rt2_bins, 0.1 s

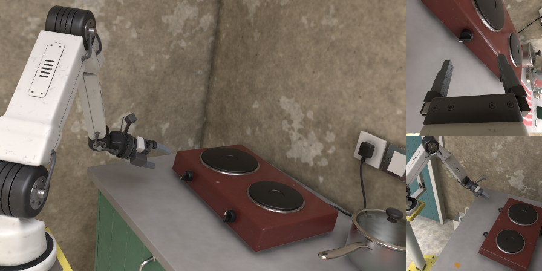R 549 273 115, 91 -10 -40, 29 -54 79, 68. Camera -20 -653 618, 57 74 -36, 81 -56 13

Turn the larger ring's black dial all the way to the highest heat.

1 128 128 128 128 128 128 0
